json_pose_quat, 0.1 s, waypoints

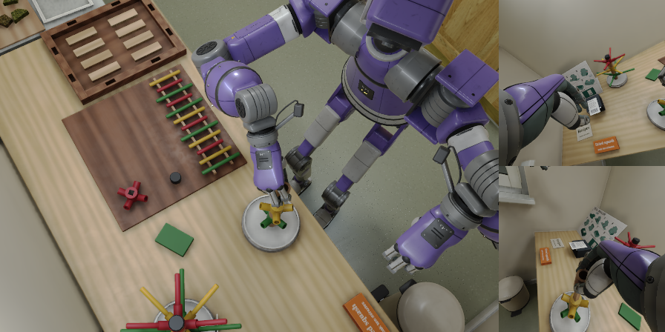R 454 67 277, -21 32 -92, 76 65 5, 21, tips 14 29 124, 23 63 125, 5 67 125, -10 43 56. L 451 318 449, 0 0 -100, -100 0 0, 14, tips 15 -32 124, 23 -61 125, 6 -61 125, -10 -40 66. Base. Camera 817 237 1266, -32 -25 -92, -72 69 6
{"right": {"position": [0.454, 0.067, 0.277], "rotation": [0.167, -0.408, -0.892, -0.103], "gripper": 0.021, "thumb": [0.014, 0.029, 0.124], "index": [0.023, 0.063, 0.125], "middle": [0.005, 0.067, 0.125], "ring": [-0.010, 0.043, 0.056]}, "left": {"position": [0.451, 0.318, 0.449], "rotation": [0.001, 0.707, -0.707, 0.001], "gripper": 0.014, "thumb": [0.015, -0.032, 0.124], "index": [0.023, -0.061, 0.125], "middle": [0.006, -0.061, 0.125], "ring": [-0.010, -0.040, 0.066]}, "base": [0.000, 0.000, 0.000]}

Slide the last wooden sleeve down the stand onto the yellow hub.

{"right": {"position": [0.453, 0.067, 0.273], "rotation": [0.176, -0.408, -0.890, -0.107], "gripper": 0.006, "thumb": [0.015, 0.053, 0.115], "index": [0.022, 0.052, 0.121], "middle": [0.005, 0.054, 0.120]}, "left": {"position": [0.451, 0.318, 0.448], "rotation": [0.000, 0.707, -0.707, 0.000]}}
